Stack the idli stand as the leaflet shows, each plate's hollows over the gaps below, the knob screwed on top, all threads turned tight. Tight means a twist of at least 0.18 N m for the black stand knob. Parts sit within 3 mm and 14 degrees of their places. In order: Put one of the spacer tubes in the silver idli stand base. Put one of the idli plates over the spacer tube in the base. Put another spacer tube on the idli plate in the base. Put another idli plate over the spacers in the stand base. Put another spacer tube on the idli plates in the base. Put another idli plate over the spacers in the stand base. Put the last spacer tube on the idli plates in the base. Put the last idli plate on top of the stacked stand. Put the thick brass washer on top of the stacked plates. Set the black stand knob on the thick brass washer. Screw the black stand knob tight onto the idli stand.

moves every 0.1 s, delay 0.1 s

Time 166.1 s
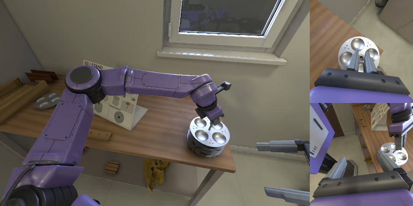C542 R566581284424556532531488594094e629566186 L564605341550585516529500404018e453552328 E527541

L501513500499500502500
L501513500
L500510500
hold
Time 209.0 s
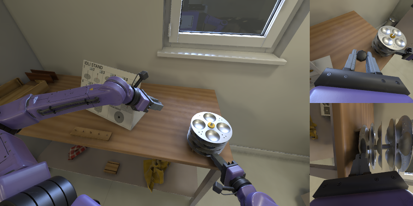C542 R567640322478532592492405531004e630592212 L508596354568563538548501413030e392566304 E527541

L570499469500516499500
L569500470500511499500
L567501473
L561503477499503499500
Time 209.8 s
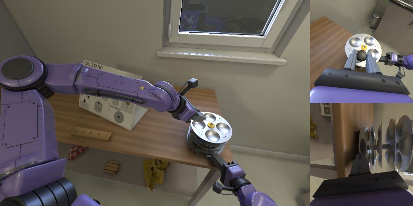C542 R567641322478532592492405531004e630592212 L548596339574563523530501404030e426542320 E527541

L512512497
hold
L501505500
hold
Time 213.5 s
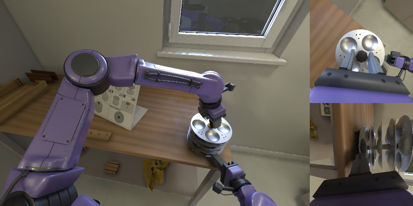C542 R567641322478532592492405531004e630592212 L563607340534593511530500405041e461539321 E527541

L498500499493500522500
L498500499493500522500
L498500499494497521500
L499499499494478514500
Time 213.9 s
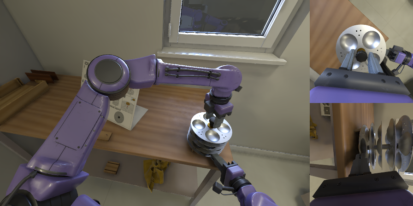C542 R567641322478532592492405531004e630592212 L562607340510599503530500405041e474541318 E527541

L500499499496457508500
L500499500498440503500
L499499500500432501500
L499499500500429500500
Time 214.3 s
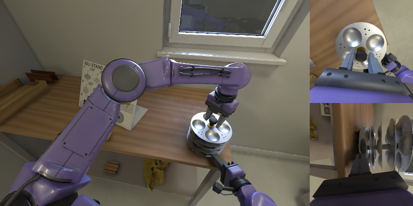C542 R567641322478532592492405531004e630592212 L562607340500600499569500428041e483541313 E527541

L500500500500428500500
L500500501500428500500e508490485
L500500501500428500500
L500499501500428500500
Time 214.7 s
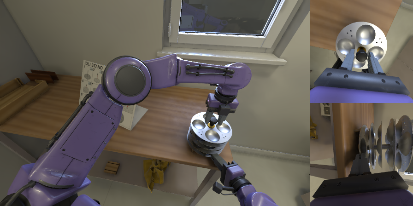C542 R567641322478532592492405531004e630592212 L562606340500600500600500499041e486536308 E527541

L500499500500428500500
L500500500500428500500
L500500500500428500500
L500500500500428500500
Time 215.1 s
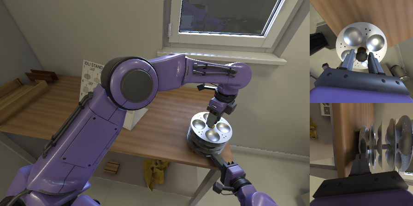C542 R567641322478532592492405531004e630592212 L562606340500600500571500571041e489533303 E527541

L500500500500428500500e507497490
L499500501500428500500e503499496
L499500501500428500500e500501501
L500500500500428500500e500501500
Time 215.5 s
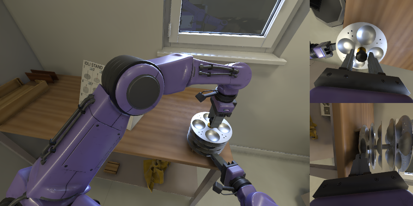C542 R567640322478532592492405531004e630592212 L562606340500600500498500600041e491532299 E527541

L500500500500428500500e501500500
L500500500500428500500e500500501
L500500500500428500500e500500501
L500500500499428500500e500501500
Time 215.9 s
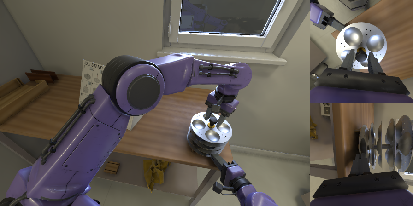C542 R567641322478532592492405531004e630592212 L562606340500600500427500569041e491532299 E527541

L500500500500428500500e500500500
L500500500500428500500e499500500
L500500500500428500500e499500501
L500500500500428499500e499500500
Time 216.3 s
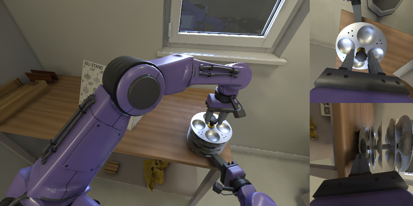C542 R567641322478532592492405531004e630592212 L562607340500600500400500496041e492532299 E527541

L500499500500431499500e499499500
L500499500500450500500
L500499500500471500500
hold
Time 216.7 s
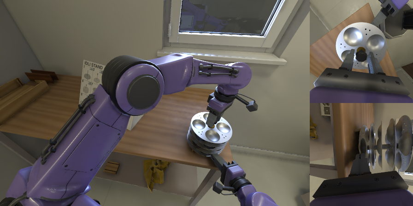C542 R567641322478532592492405531004e630592212 L562606340500600500425500434041e491532299 E527541

L500500500500496500460
hold
hold
hold
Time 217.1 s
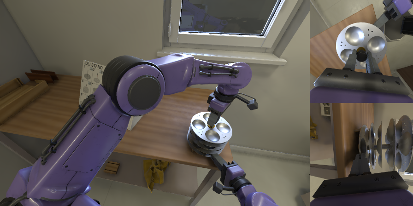C542 R567641321477532592492405531004e630592212 L562606340500600500430500429030e492532298 E527541

hold
L500501499
L500501499500504500500
L500501499500523500500
L500501499500546500500
L500501499500563500500e489506518
L500501499500571500500
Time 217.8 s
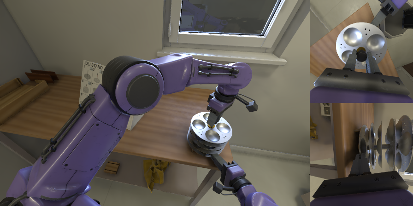C542 R567641321477532592492405531004e630592211 L562606340500600500417500444030e491532299 E527541

L500501499500574500500
L499501500499575500500
L499501499499576500500
L499501500499576500500e489514520
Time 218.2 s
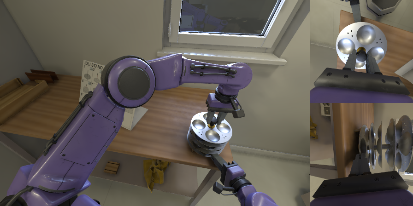C542 R567641321477532592492405531004e630592211 L562606340500600501402500520030e487535305 E527541

L499501500500576500500
L499501500500575500500
L499501500500575501500e492518518
L499501500500575501500
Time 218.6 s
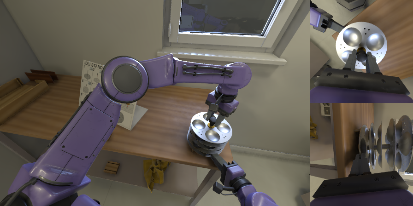C542 R567640321477532592492405531004e630592211 L562606340500600500449500586030e484539311 E527541

L499501500500576500500
L499501500500576500500
L499501500500576500500e494519514
L499501500500576500500
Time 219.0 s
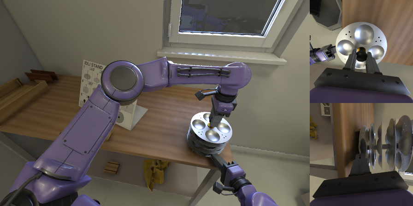C542 R567640321477532592492405531004e630592211 L562606340500600500529500596030e482544316 E527541

L499501500500575500500e496522513
L499501500500575500500
L499501500500575500500
L500501500500576500500e498520509
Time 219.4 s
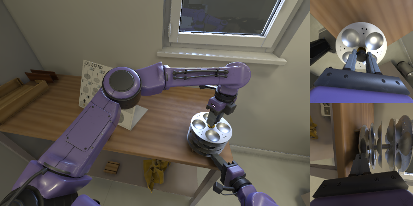C542 R567640321477532592492405531004e630592211 L562606340500600500590500543030e480550320 E527541

L500501500500576500500
L500501500500575500500e499523508
L500501500500575500500
L500501500500575500500
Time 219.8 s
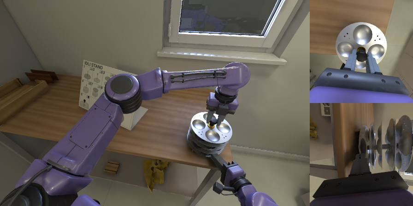C542 R567641321477532592492405531004e630592211 L562606340500600500593500462030e480556322 E527541

L500501500500575500500e501523505
L500501500500572500500
L500501500500552500500
L500501500500530500500
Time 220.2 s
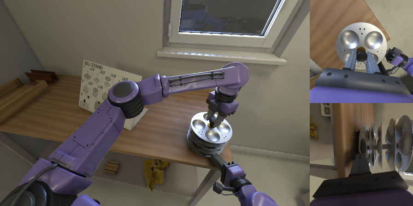C542 R567641321477532592492405531004e630592211 L562606340500600500535500406030e480563324 E527541

hold
hold
hold
hold
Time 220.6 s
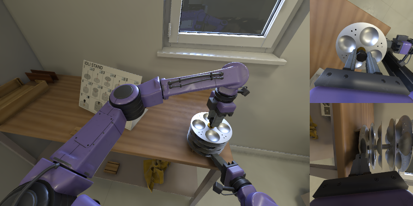C542 R567641321477532592492405531004e630592211 L562607340500600500510500400030e481565324 E527541

L500501500500500500511
hold
hold
hold
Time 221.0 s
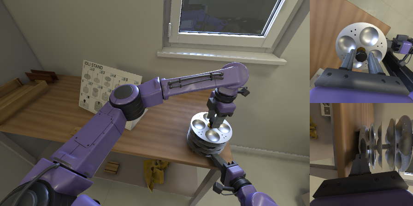C542 R567641321477532592492405531004e630592211 L562607340500600500509500400041e481565324 E527541

L500500500500488500500
L500500500500467500500e499492499
L500500500500447500500
L499500500500436500500
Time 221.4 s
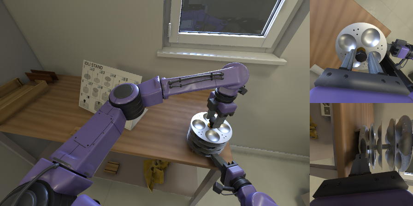C542 R567641321477532592492405531004e630592211 L562607340500600500528500404041e481564324 E527541

L500500500500431500500e498482496
L499500501500430500500
L500500501500430500500
L500499501500429500500e500483494
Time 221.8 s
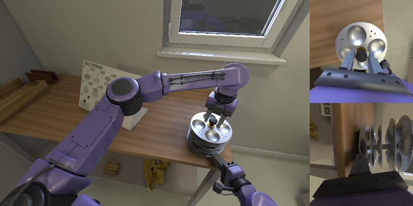C542 R567641322477532592492405531004e630592212 L562607340500600500586500449041e480559323 E527541

L500499500500429500500
L500500500500429500500
L500500500500429500500
L500500500500429500500e502483491
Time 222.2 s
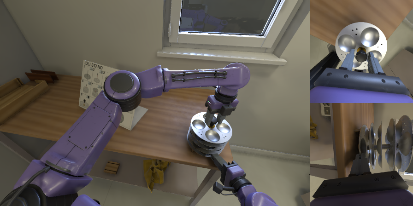C542 R567641321477532592492405531004e630592211 L562607340500600500597500525041e480553321 E527541

L499499501500429500500
L499500500500430500500
L500500500500430500500e504483488
L500500500500429500500
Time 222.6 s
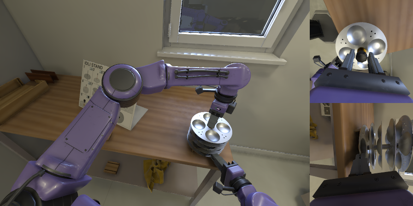C542 R567641321477532592492405531004e630592211 L562607340500600500551500586041e481547318 E527541

L500500500500429500500
L500499501500429500500e505485487
L500499501500429500500
L500500501500429500500
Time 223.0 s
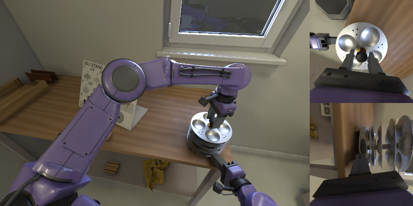C542 R567641322477532592492405531004e630592212 L562607340500600500475500597041e483541313 E527541

L500500500500429500500
L500500500500430500500e507489485
L500499500500430500500
L499500501500430499500
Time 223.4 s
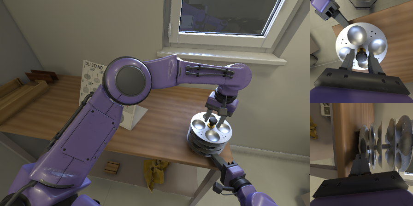C542 R567641322477532592492405531004e630592212 L562607340500600500414500551041e486537309 E527541

L499500501500429500500
L500500500500429500500
L500499500500441500500e508494486
L500499500500462500500
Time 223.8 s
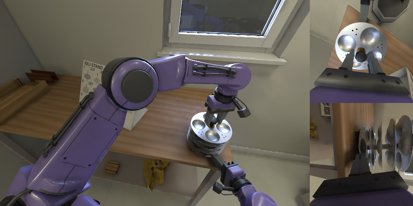C542 R567641322477532592492405531004e630592212 L562607340500600500403500475041e489534303 E527541

hold
hold
L500500500500498500460
hold
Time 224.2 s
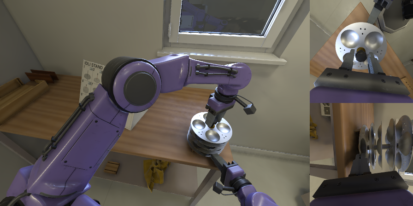C542 R567641321477532592492405531004e630592211 L562607340500600500412500453041e490533301 E527541

hold
hold
L500500500500513500500
L500501500500535500500
L500501500500555500500
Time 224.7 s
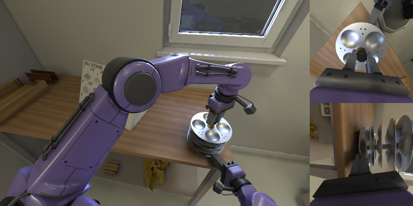C542 R567641321477532592492405531004e630592211 L562607340500600500411500455030e490533301 E527541

L500501500500567500500e489508518
L500501500500572500500
L500501500500574500500
L500501500500575500500
